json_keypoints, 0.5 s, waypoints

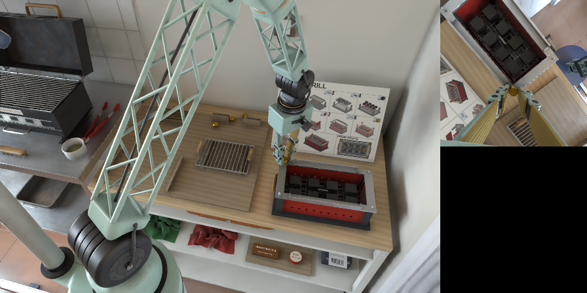R 637 -245 144, 0 0 -100, -80 59 0, 28. Base. Camera -176 -402 1054, 61 32 -72, 41 -91 -5
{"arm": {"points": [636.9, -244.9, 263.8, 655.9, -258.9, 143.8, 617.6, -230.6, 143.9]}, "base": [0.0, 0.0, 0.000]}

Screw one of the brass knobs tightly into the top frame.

{"arm": {"points": [635.8, -243.8, 263.8, 641.4, -263.7, 143.8, 630.3, -224.2, 143.8]}, "base": [0.0, 0.2, 0.000]}
